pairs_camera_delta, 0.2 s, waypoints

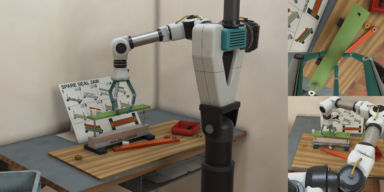R -106 70 1996, 0 98 22, 68 16 -72, 57, tips 0 -44 199, 24 17 198, -26 16 198. Base. Camera 674, 0 -98 -22

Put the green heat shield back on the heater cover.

position x=+1 y=+5 z=+1 rotation rx=+0.4 ry=-0.1 rz=+0.5 grip=-15 thumb thumb_x=+0 thumb_y=+28 thumb_z=-5 index index_x=-6 index_y=-21 index_z=-4 middle middle_x=+4 middle_y=-18 middle_z=-3 | base forward=+0 left=+0 turn_left=+0.0
